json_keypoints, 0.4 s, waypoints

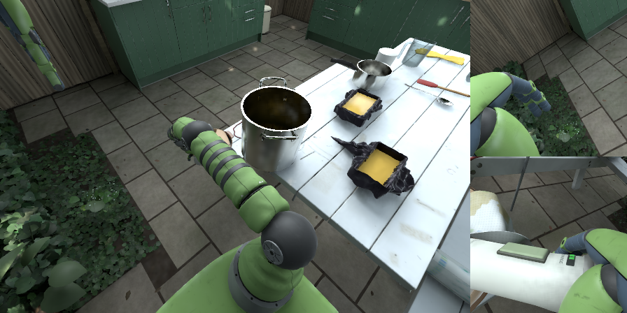R 703 -365 141, 15 3 -99, -86 -49 -14, 100, tips 15 -17 143, 23 98 143, 6 98 144. L 520 -33 897, 0 0 -100, -100 0 0, 118, tips 15 27 141, 23 -110 144, 6 -110 144. Camera 31 -51 1089, 47 -41 -78, -66 -75 0
{"right": {"points": [684.9, -369.4, 259.2, 754.0, -335.7, 149.3, 651.1, -394.8, 131.9], "thumb": [15.1, -16.9, 143.0], "index": [23.5, 98.1, 143.4], "middle": [5.8, 98.1, 143.8]}, "left": {"points": [520.3, -33.4, 1016.7, 451.0, -33.2, 896.8, 589.1, -33.2, 896.5], "thumb": [15.1, 27.5, 140.9], "index": [23.1, -110.2, 143.8], "middle": [6.1, -110.3, 143.7]}}

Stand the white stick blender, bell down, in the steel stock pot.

{"right": {"points": [684.9, -369.5, 259.3, 747.7, -339.4, 148.4, 657.4, -391.3, 133.1], "thumb": [15.2, -10.6, 142.9], "index": [23.5, 87.5, 143.4], "middle": [5.8, 89.3, 143.8]}, "left": {"points": [520.4, -33.4, 1016.6, 451.2, -33.3, 896.7, 589.3, -33.4, 896.5]}}
